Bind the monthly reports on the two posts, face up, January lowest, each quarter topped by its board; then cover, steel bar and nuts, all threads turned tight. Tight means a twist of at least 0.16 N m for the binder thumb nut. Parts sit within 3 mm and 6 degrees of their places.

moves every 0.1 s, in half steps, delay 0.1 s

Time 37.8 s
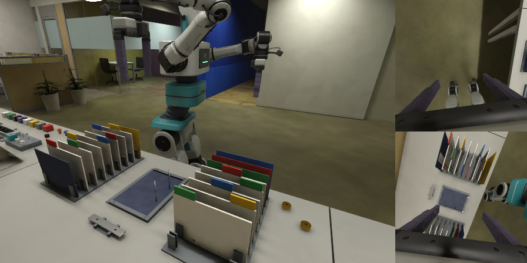C522 R442526429500600500531500595128e510466459 L572556518500600500469500405128e573498592

L499500498 B500500444
B500500437
B500500431
R498502501 B500500426
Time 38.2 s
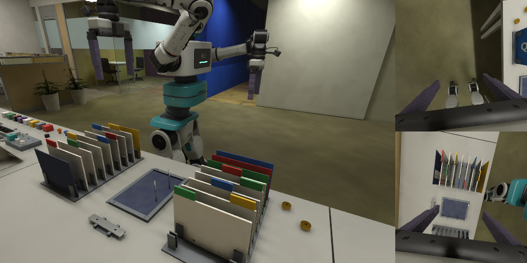C522 R421526436500600500547500588128e493466454 L563556501500600500454500411128e577498574

B500500423
L499500498 B500500423
B500500424
B500500426
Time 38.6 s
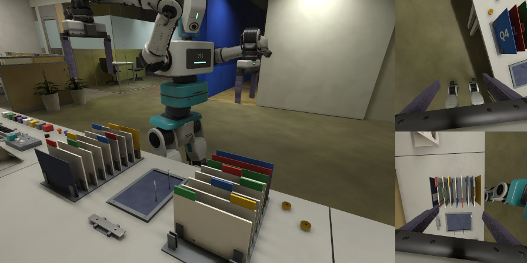C522 R394526450500600500566500575128e469466451 L547556481500600500435500424128e578498549

B500500429
B500500435
B500500443
L503500501 B500500453
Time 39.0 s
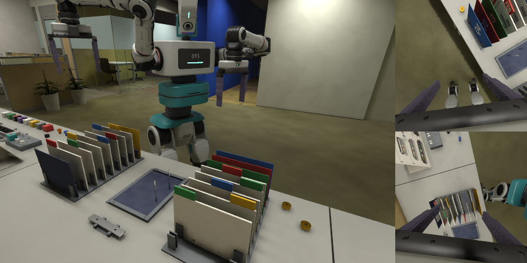C522 R372526469500600500580500560128e446466453 L529556466500600501420500440128e573498525

B500500462
R502498499 B500500472
L501500502 B500500484
R504500498
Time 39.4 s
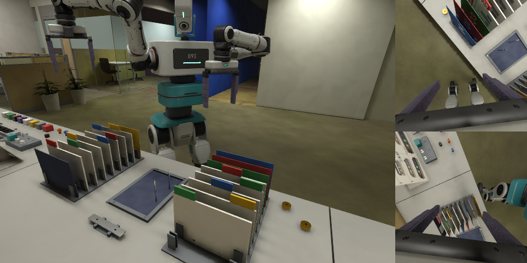C522 R362526481500600500587500549128e433466457 L518556459500600500413500450128e569498513

R504500498 L503500501
hold
hold
R498500501
